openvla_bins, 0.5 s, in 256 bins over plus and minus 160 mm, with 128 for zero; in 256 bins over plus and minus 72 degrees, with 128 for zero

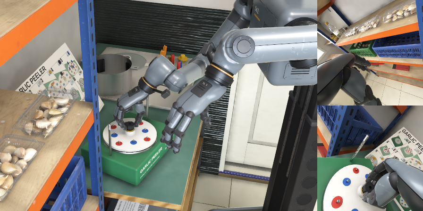R -97 63 1427, -4 84 54, -97 9 -21, 23, tips 16 26 123, 25 65 124, 6 66 125, -13 42 57. L 67 60 970, -3 84 55, 81 -30 50, 96, tips 17 13 122, 29 -106 123, 6 -107 125, -18 -107 121. Base. Camera 958, 3 -84 -54

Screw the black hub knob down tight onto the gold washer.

128 128 128 128 128 128 98 129 117 128 129 137 129 128 137 128 128 128 130 128 128 128 128 128 128 255 128 128 128 128 128 128 128 128 128 128 128 128 128 128 128
